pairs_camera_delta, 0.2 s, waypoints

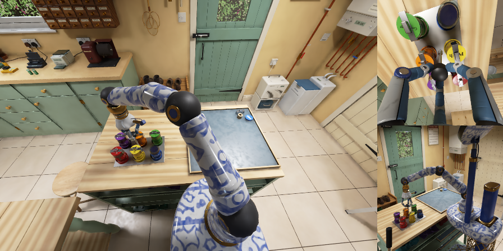R -298 48 704, -1 64 77, -64 59 -49, 27, tips 0 -23 146, 19 10 146, -19 10 145. Base. Head -4 50. Camera 743, 0 -64 -77

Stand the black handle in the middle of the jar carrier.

position x=-1 y=+3 z=+4 rotation rx=+0.5 ry=+0.6 rz=-0.5 grip=-15 thumb thumb_x=+0 thumb_y=+20 thumb_z=-9 index index_x=-22 index_y=-15 index_z=-13 middle middle_x=+21 middle_y=-16 middle_z=-13 | base forward=+0 left=+0 turn_left=+0.0
